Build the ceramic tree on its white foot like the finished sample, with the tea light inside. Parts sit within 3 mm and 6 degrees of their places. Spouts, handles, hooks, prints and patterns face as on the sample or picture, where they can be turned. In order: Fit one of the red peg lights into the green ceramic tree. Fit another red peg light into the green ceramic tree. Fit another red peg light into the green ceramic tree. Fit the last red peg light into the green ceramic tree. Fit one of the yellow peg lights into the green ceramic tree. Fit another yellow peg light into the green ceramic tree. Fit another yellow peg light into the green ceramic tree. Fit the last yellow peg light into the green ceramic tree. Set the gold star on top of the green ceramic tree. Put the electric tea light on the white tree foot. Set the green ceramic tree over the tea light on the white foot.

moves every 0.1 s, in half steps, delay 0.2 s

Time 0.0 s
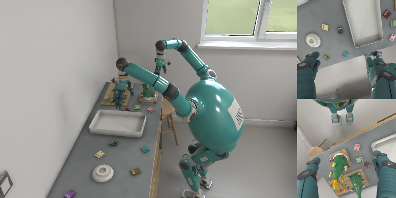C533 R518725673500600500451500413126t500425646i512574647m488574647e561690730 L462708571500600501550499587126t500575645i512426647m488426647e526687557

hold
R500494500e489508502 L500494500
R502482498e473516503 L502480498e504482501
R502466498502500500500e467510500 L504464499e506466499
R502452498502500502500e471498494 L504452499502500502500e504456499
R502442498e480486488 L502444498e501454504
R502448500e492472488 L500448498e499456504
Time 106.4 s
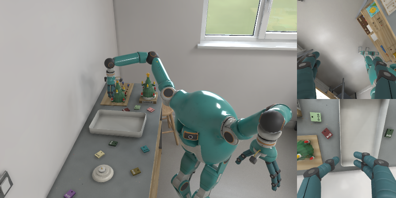C533 R431742647499600491490491401035t500474646i512525646m488525647e505686669 L593685411499600500436499577126t500575645i512426647m488426647e629663466

R507484603
R507484603500500502500
R505484605
R505486605500498500500
R504490600
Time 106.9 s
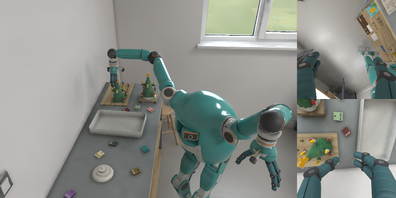C533 R432737676498599490491490401035t500474646i512525646m488525647e506687670 L593685411499600500436499577126t500575645i512426647m488426647e629663466

R503494592500498500500
R502498574
R501504549
R499506526
hold
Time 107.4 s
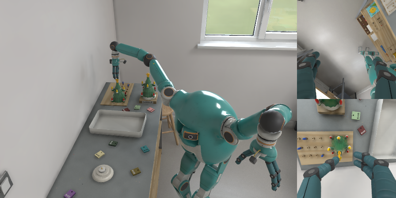C533 R433735700499599489493488401035t500474646i512525646m488525647e496692668 L593685411499600500436499577126t500575645i512426647m488426647e629663466

hold
hold
R500506502500502500500
R498514502500504500500
R495524503500506500500
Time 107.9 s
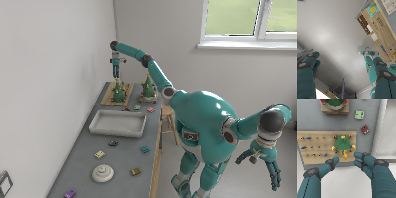C533 R433736702499599489492489401035t500474646i512525646m488525647e495692668 L593685411499600500436499577126t500575645i512426647m488426647e629663466

R495534503500506500500
R498540502
R500540502502502500500
R500540502
R500538500t500505500i500496500m500496500
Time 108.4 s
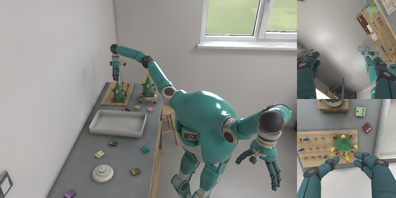C533 R432744703498599489488489401035t500474646i512525646m488525647e497695670 L593685411499600500436499577126t500575645i512426647m488426647e629663466

R500528500m500495500
R500516500t500506500i500496500m500495500
R500508500t500506500i500496500m500495500
Rt500505500i500496500m500495500
R500500500t500506500i500496500m500495500
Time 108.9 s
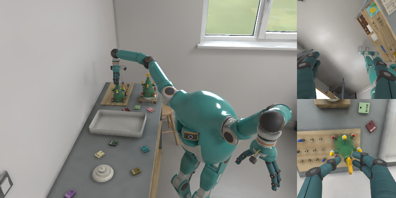C533 R432752703498599490488490401025t500479646i512522646m488521647e498696671 L593685411499600500436499577126t500575645i512426647m488426647e629663466

Rt500505500i500496500m500495500
Rt500505500i500496500m500495500
Rt500501500i500496501m500499500
Ri500499500
Rt500509496i500495498m500493497
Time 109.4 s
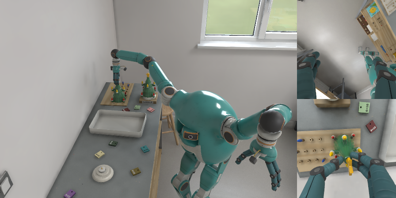C533 R432752703498599490488490401014t500485646i512516647m488515647e498696671 L593685411499600500436499577126t500575645i512426647m488426647e629663466

Rt500517492i500489495m500486495
Rt500517492m500486495
Rm500488496
Rt500515494i500489496m500490496
hold
